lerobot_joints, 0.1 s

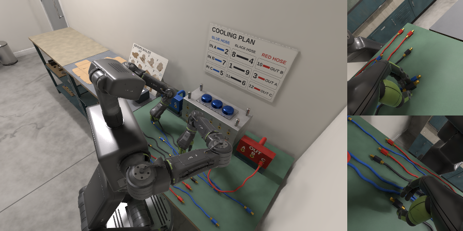R joints 85 5 -104 82 -67 96 59, 354 -11 33, 7 -5 -100, -94 -34 -5, 26, tips 15 27 124, 24 67 125, 6 67 125, -10 40 66, -21 39 59. L joints 86 63 -105 113 -73 95 57, 297 305 43, 6 8 -100, 99 10 6, 10, tips 16 -33 124, 24 -60 125, 7 -56 124, -10 -42 56, -22 -42 51. Torso joints 447. Base. Camera -1 -513 922, 33 63 -70, 90 -45 2
{"right_j1.pos": 84.6, "right_j2.pos": 4.8, "right_j3.pos": -104.2, "right_j4.pos": 82.5, "right_j5.pos": -66.8, "right_j6.pos": 96.2, "right_j7.pos": 58.5, "right_grip.pos": 27, "right_thumb_x.pos": 14.9, "right_thumb_y.pos": 26.8, "right_thumb_z.pos": 124.0, "right_index_x.pos": 23.7, "right_index_y.pos": 67.4, "right_index_z.pos": 125.1, "right_middle_x.pos": 6.3, "right_middle_y.pos": 67.3, "right_middle_z.pos": 125.2, "right_ring_x.pos": -10.1, "right_ring_y.pos": 40.2, "right_ring_z.pos": 66.5, "right_little_x.pos": -21.5, "right_little_y.pos": 39.4, "right_little_z.pos": 59.3, "left_j1.pos": 86.1, "left_j2.pos": 62.9, "left_j3.pos": -105.1, "left_j4.pos": 113.2, "left_j5.pos": -73.4, "left_j6.pos": 95.4, "left_j7.pos": 56.6, "left_grip.pos": 10, "left_thumb_x.pos": 15.7, "left_thumb_y.pos": -33.5, "left_thumb_z.pos": 123.8, "left_index_x.pos": 24.2, "left_index_y.pos": -59.6, "left_index_z.pos": 125.3, "left_middle_x.pos": 7.0, "left_middle_y.pos": -56.4, "left_middle_z.pos": 124.4, "left_ring_x.pos": -10.0, "left_ring_y.pos": -42.3, "left_ring_z.pos": 55.9, "left_little_x.pos": -22.0, "left_little_y.pos": -42.2, "left_little_z.pos": 50.9, "t1.pos": 447.2, "forward.pos": 0.0, "left.pos": 0.0, "turn_left.pos": 0.0}

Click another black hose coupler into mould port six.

{"right_j1.pos": 83.1, "right_j2.pos": 4.6, "right_j3.pos": -105.2, "right_j4.pos": 81.5, "right_j5.pos": -68.3, "right_j6.pos": 95.0, "right_j7.pos": 57.4, "right_grip.pos": 27, "right_thumb_x.pos": 15.0, "right_thumb_y.pos": 26.5, "right_thumb_z.pos": 124.0, "right_index_x.pos": 23.8, "right_index_y.pos": 67.8, "right_index_z.pos": 125.1, "right_middle_x.pos": 6.3, "right_middle_y.pos": 67.2, "right_middle_z.pos": 124.8, "right_ring_x.pos": -10.1, "right_ring_y.pos": 40.2, "right_ring_z.pos": 66.7, "right_little_x.pos": -21.3, "right_little_y.pos": 39.4, "right_little_z.pos": 59.3, "left_j1.pos": 86.1, "left_j2.pos": 62.9, "left_j3.pos": -105.1, "left_j4.pos": 113.2, "left_j5.pos": -73.4, "left_j6.pos": 95.4, "left_j7.pos": 56.7, "left_grip.pos": 0, "left_thumb_x.pos": 18.6, "left_thumb_y.pos": -61.3, "left_thumb_z.pos": 112.4, "left_index_x.pos": 21.1, "left_index_y.pos": -44.1, "left_index_z.pos": 119.3, "left_middle_x.pos": 5.5, "left_middle_y.pos": -43.7, "left_middle_z.pos": 118.1, "left_ring_x.pos": -10.5, "left_ring_y.pos": -41.8, "left_ring_z.pos": 56.5, "left_little_x.pos": -21.7, "left_little_y.pos": -42.2, "left_little_z.pos": 50.8, "t1.pos": 447.2, "forward.pos": 0.0, "left.pos": 0.0, "turn_left.pos": 0.0}
